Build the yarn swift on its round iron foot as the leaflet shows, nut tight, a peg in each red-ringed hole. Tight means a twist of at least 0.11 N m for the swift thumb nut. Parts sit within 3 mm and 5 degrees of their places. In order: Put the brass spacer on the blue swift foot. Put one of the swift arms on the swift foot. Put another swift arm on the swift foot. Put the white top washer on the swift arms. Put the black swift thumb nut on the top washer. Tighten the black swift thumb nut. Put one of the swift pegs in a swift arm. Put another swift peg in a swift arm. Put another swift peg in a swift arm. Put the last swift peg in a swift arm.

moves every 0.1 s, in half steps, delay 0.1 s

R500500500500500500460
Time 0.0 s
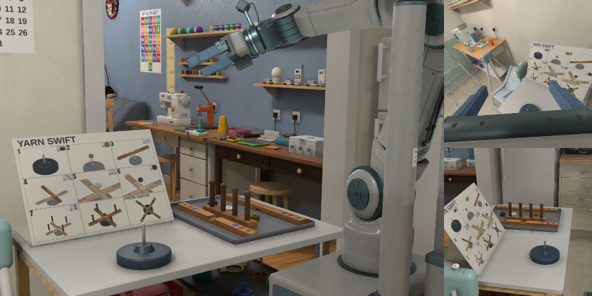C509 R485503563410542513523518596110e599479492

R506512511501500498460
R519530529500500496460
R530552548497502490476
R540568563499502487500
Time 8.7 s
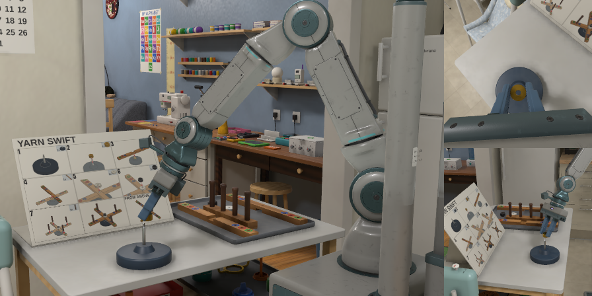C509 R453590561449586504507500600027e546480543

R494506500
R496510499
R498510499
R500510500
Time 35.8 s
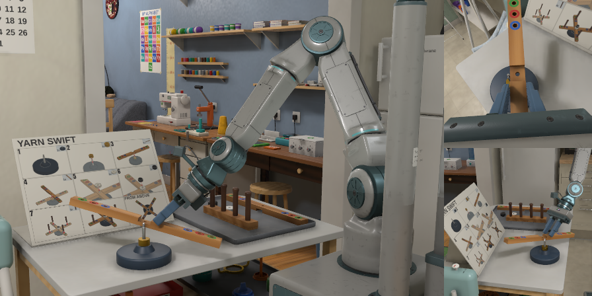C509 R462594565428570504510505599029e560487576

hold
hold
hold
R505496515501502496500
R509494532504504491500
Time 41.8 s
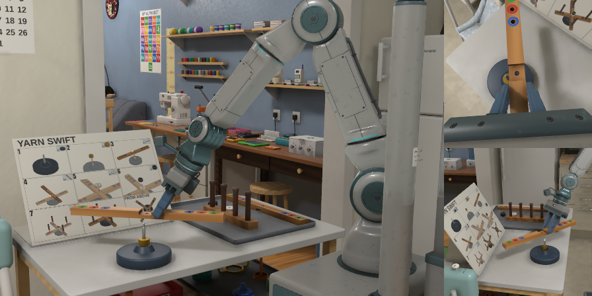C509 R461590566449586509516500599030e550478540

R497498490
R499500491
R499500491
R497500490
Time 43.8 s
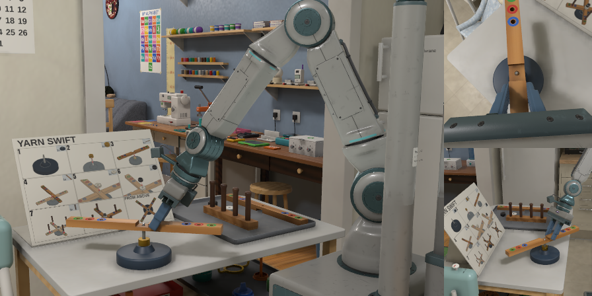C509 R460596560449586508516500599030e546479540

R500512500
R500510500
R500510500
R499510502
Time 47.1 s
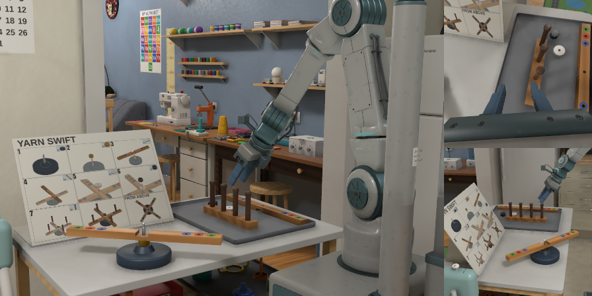C509 R514582627456582537565500576044e573474551

R563508591503522503500
R564512590504520501500
R561516584502518501500
R559516579502516501500
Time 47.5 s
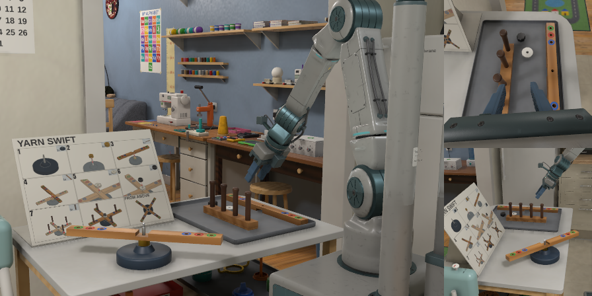C509 R525584644460581543574500567044e574476558

R554518571502514501500
R545518561502512501500
R537518549502510501500
R528514537502508501500
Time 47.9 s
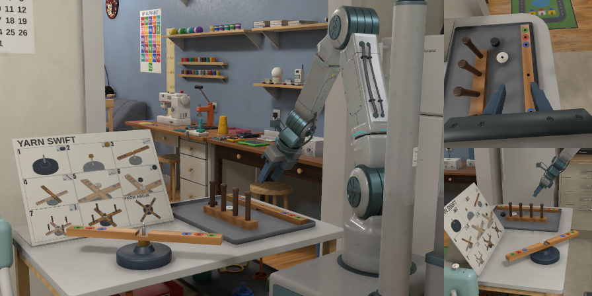C509 R536588658464580547580500560044e576480568

R516506519
hold
hold
hold
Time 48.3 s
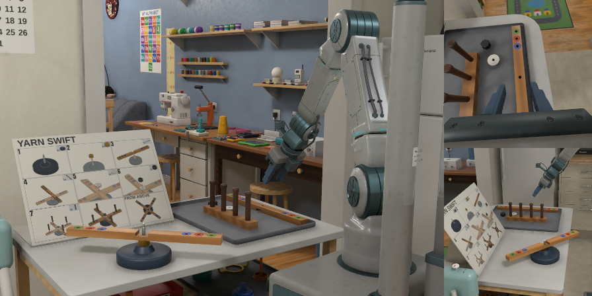C509 R539590661465580549582500558044e577482572

R496524511500500500493
R492552520
R491574522
R494578515e601564587
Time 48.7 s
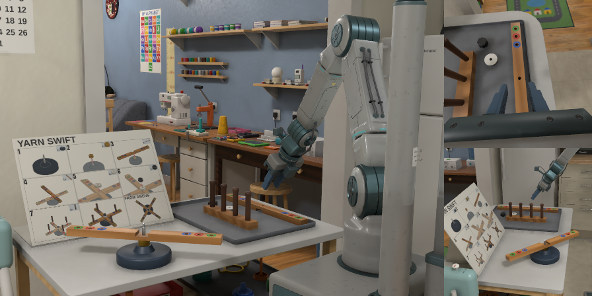C509 R537597664465580549582500558037e579484578

R500568506500500500500e611572578
R498554506e592568562
R494542498
R491532496
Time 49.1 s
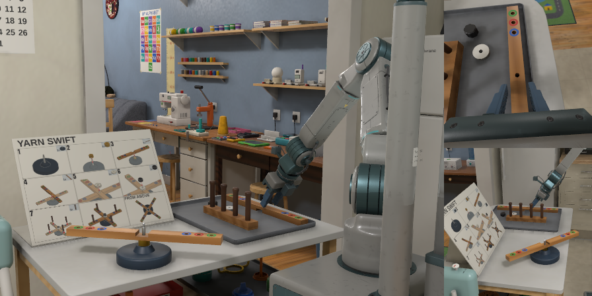C509 R537611666466580549582500558037e599498593

R493518495
hold
hold
R500500500
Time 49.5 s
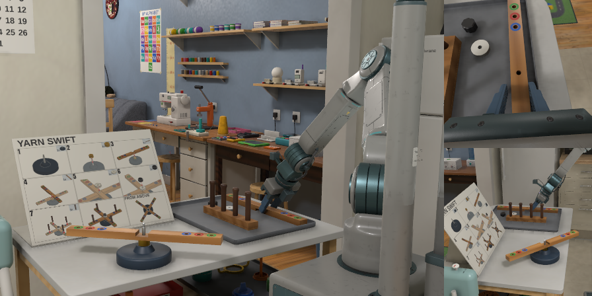C509 R536614665466580549582500558037e603503597

hold
R500500500500500500463
R500500500
hold
hold
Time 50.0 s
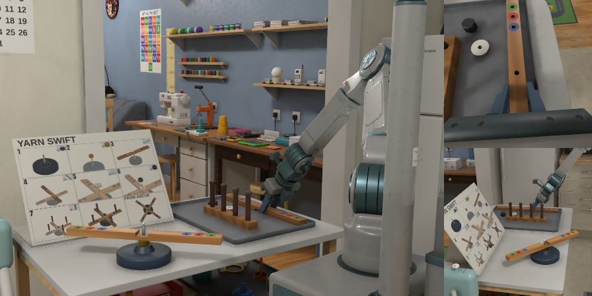C509 R536614665466580549582500558030e603503597

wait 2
R500490500
R500468500500502500500
R499448497500504500500
R497442492500506500500
R495448491500508500500
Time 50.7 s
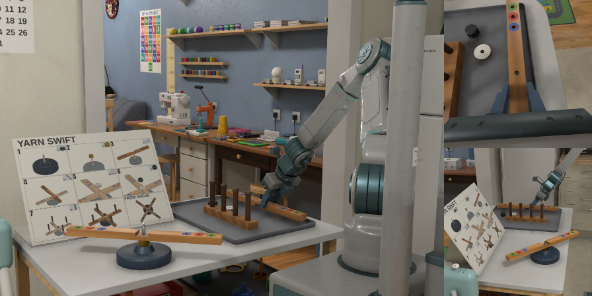C509 R536608665466580549582500557030e598497593

R495450491500510500500e449456450
R492446488502510501500e472464452
R482436469502514501500e484462442
R469428449500520500500e481456428
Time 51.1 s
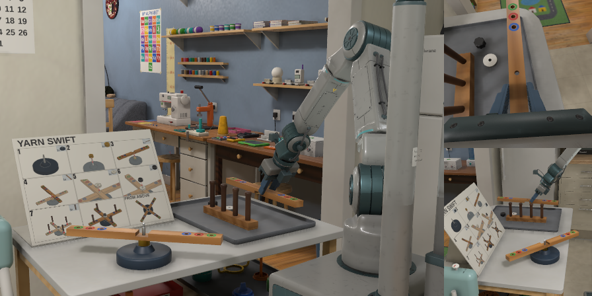C509 R534597663469580551586500551030e588487582

R455434429500522500500e465456420
R448450419500524500500e457462423
R444466413500524500500e453472428
R443476411500526500500
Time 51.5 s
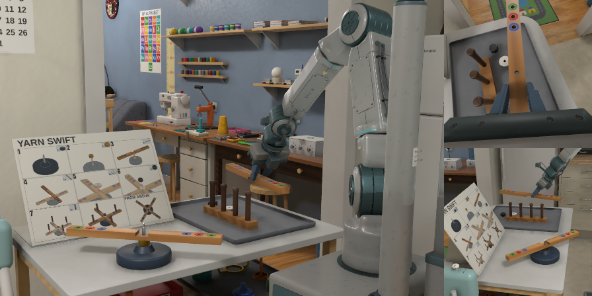C509 R526584649478580556593500537030e582479566

R442484408500526500500
R442490408500526500500
R442496408500524500500
R440500406500524500500
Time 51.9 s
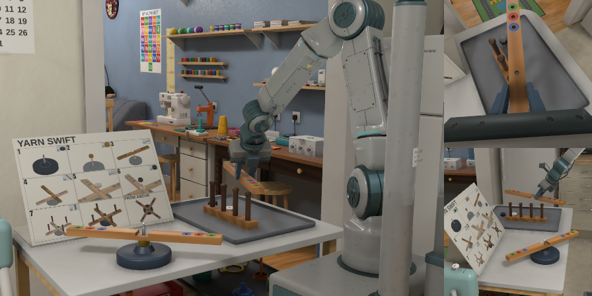C509 R513581627490580559599500516030e572475555

R442502406500524500500
R442502408500524500500
R439504409500522500500
R437506409500522500500
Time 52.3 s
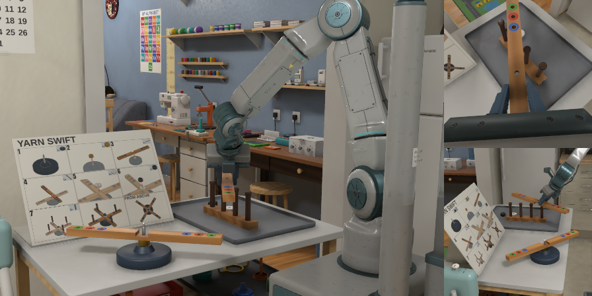C509 R502581610500580560600500500030e566476554

R438510407500520500500e439524523
R440510407500516500500
R439510409500510500500
R437512409
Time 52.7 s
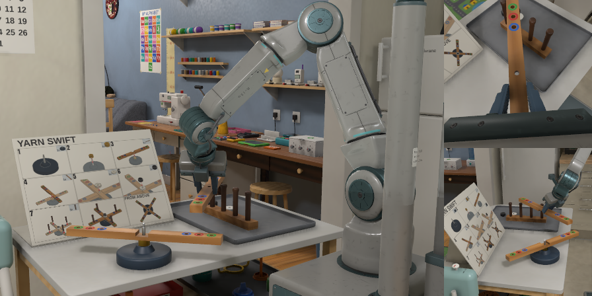C509 R489583590509580559599500486030e553481558

R433512409
R434512412
R437514415e429538494
R438514422
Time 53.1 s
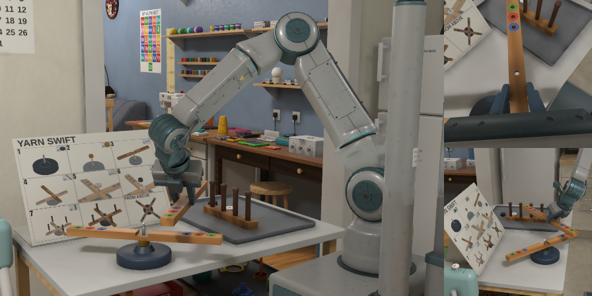C509 R476585571510580559599500484030e539487557

R442514434
R448514445
R456514463
R464512477
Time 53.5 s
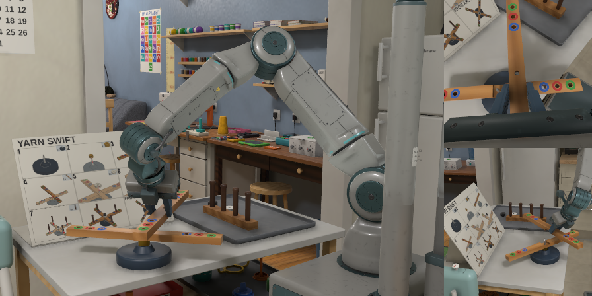C509 R464588556510580559599500484030e526495555

R478508489
hold
hold
hold
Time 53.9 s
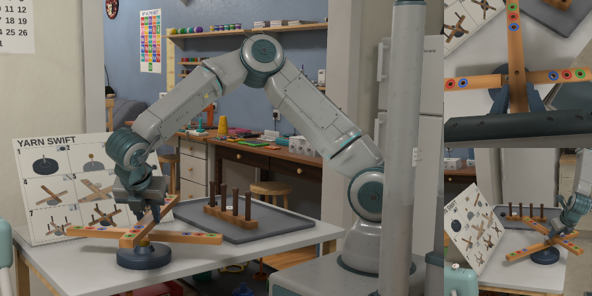C509 R459590553510580559599500484030e521499553

hold
hold
R497500501
R493502502
R490504503
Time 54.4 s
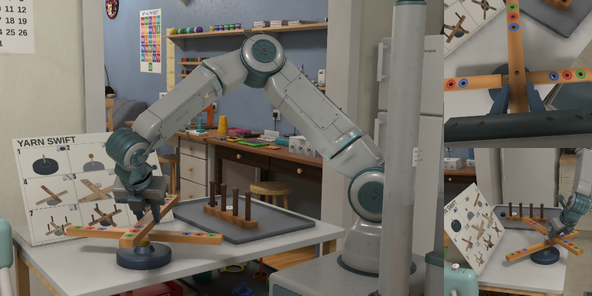C509 R458590553510580559599500484030e521499553

R490502503
R491502501
R491504501
R490504503
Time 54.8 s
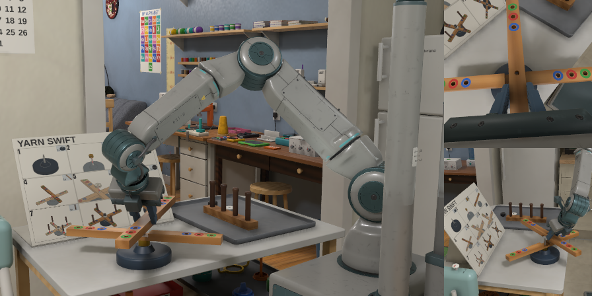C509 R456591554510580559599500484030e520500553

R490502503
R491502501
R491502501
R490504503
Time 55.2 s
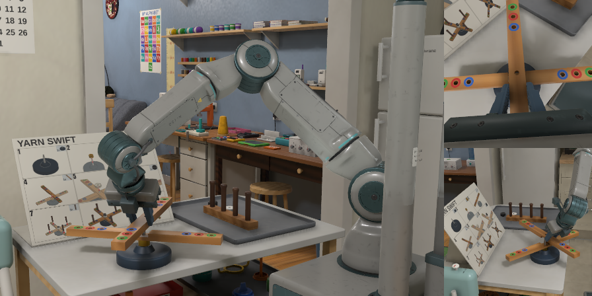C509 R454592554510580559599500484030e518502553

R492504503
R496506500
R500508500
R500510500
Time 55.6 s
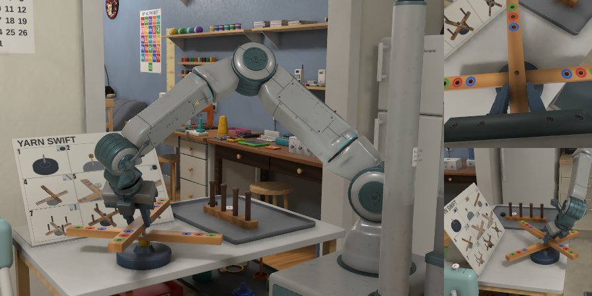C509 R453593554510580559599500484030e517503553

R500510500
R500510500
R500510500
R500510500
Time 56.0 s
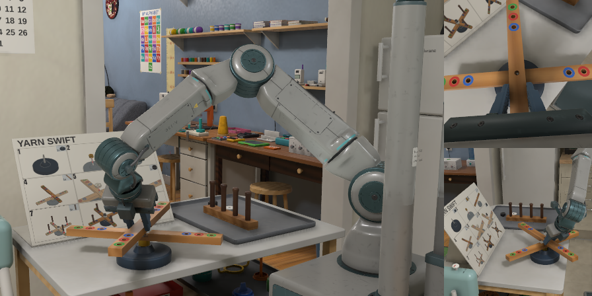C509 R453596555510580559599500484030e516504553

R500510500
R501510498
R500512500
R500514500
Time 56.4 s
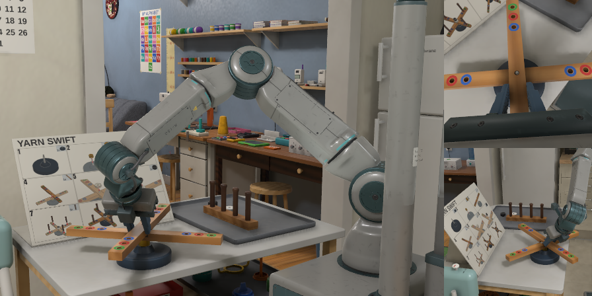C509 R453598554510580559599500484030e515505553

R499510502
R500510500
R500510500
R500510500
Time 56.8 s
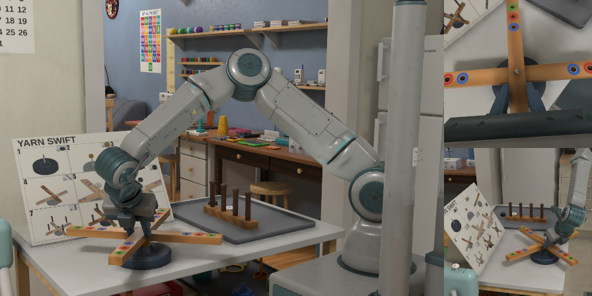C509 R453600554510580559599500484030e514506553

R500508500
hold
R500502500
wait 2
R500500500
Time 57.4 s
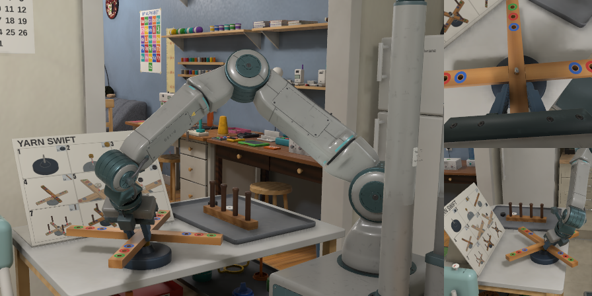C509 R453601554510580559599500484030e513507553

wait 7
R500500500500500500528
hold
hold
hold
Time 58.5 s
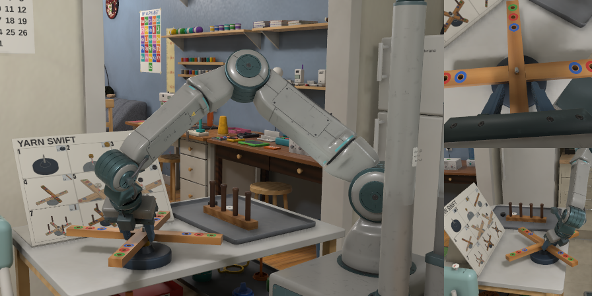C509 R453601554510580559599500484058e513507553

R500494496
R497476481
R497452469
R504424469
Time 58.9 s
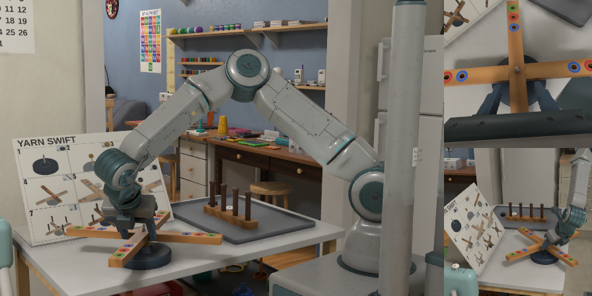C509 R452598552510580559599500484058e514505551

R516406482
R531402510
R540410540500496500500
R546428563500488500500
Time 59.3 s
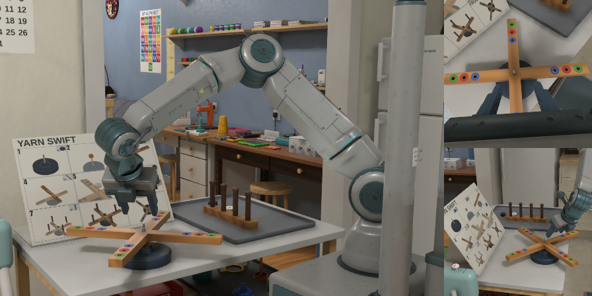C509 R455582549509580559599500484058e522497550

R548444579500478500500e594442522
R549458588498472499500e600446520
R549468594498470499500e601452512
R549478594498468499500
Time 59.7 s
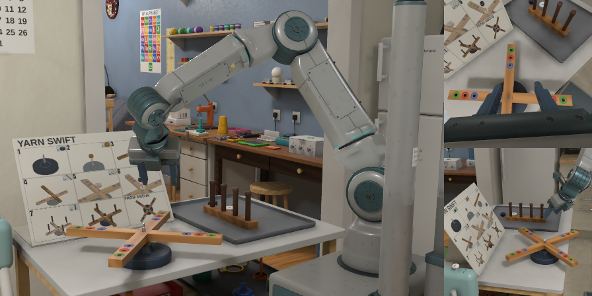C509 R465569565501580559600500498058e541485553

R546486596498468499500
R545492597498466499500
R545496597498466499500
R545500597498464499500
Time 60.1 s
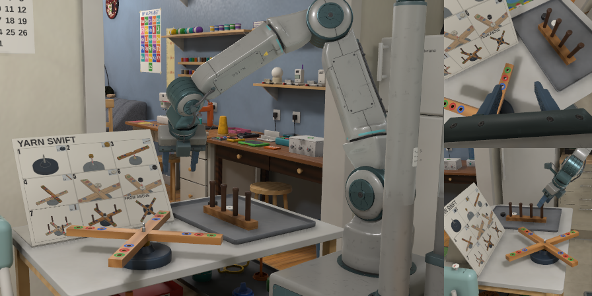C509 R475566585487581557598500522058e560477552

R544502597498464499500
R543506599498464499500
R543508599498462499500
R544510597498462499500
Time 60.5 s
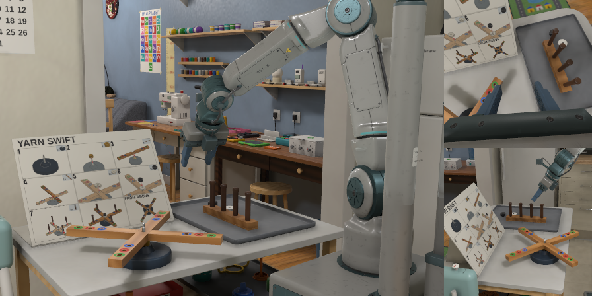C509 R485566609472582550587500549058e573474551

R542510596498462499500e547514566
R541514598498464499500e561526591
R543516599498464499500e574542607
R544520597499464497500
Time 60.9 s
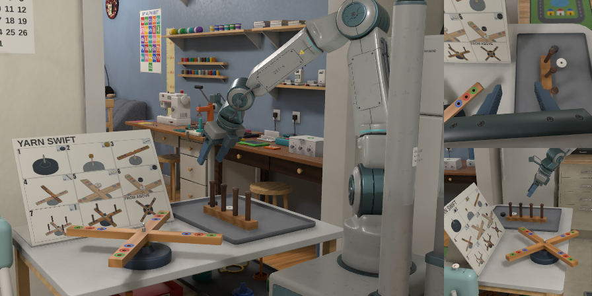C509 R493569629460583539571501570058e585480569

R542522596501466498500
R540526595500468500500
R538530595500468500500
R537538592501470498500
